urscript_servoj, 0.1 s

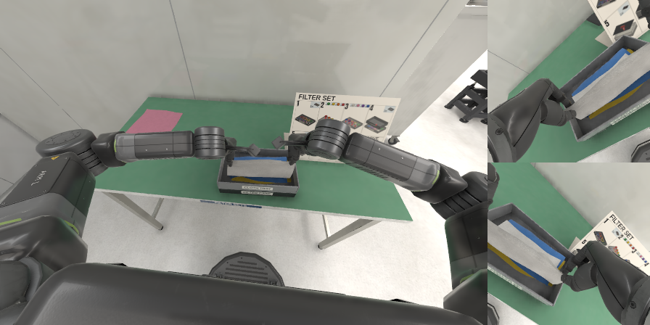R joints 67 43 -71 122 42 -86 66, 444 -119 185, 0 0 -100, 99 13 0, 0, tips 15 34 125, 18 46 124, 6 45 63, -10 43 56, -22 42 51. L joints 73 38 -84 123 39 -87 81, 429 93 162, 0 0 -100, -100 5 0, 0, tips 15 -37 125, 17 -52 126, 7 -45 63, -10 -43 56, -22 -41 51. Torso joints 364. Base. Head 6 52. Camera 69 8 629, 61 6 -79, 10 -99 0
servoj([1.1614, 0.7431, -1.2464, 2.1323, 0.7356, -1.4977, 1.1521]) # right
rq_move(255) # right
set_thumb([0.015, 0.034, 0.125]) # right
set_index([0.018, 0.046, 0.124]) # right
set_middle([0.006, 0.045, 0.063]) # right
set_ring([-0.010, 0.043, 0.056]) # right
set_little([-0.022, 0.042, 0.051]) # right
servoj([1.2672, 0.6703, -1.4641, 2.1426, 0.6840, -1.5174, 1.4064]) # left
rq_move(255) # left
set_thumb([0.015, -0.037, 0.125]) # left
set_index([0.017, -0.052, 0.126]) # left
set_middle([0.007, -0.045, 0.063]) # left
set_ring([-0.010, -0.043, 0.056]) # left
set_little([-0.022, -0.041, 0.051]) # left
set_torso([0.364])
set_base([0.000, 0.000, 0.0000])
set_head([0.1045, 0.9061])

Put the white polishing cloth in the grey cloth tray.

servoj([1.1102, 0.7638, -1.2694, 2.1850, 0.6775, -1.4944, 1.1911]) # right
set_thumb([0.017, 0.057, 0.116]) # right
set_index([0.021, 0.027, 0.114]) # right
set_middle([0.006, 0.044, 0.063]) # right
set_ring([-0.010, 0.044, 0.056]) # right
set_little([-0.021, 0.042, 0.051]) # right
servoj([1.2199, 0.6743, -1.4928, 2.1820, 0.6202, -1.5260, 1.4483]) # left
rq_move(254) # left
set_thumb([0.018, -0.062, 0.115]) # left
set_index([0.021, -0.027, 0.115]) # left
set_ring([-0.011, -0.043, 0.056]) # left
set_little([-0.021, -0.041, 0.052]) # left
set_base([0.000, 0.000, 0.0001])
set_head([0.1074, 0.9052])
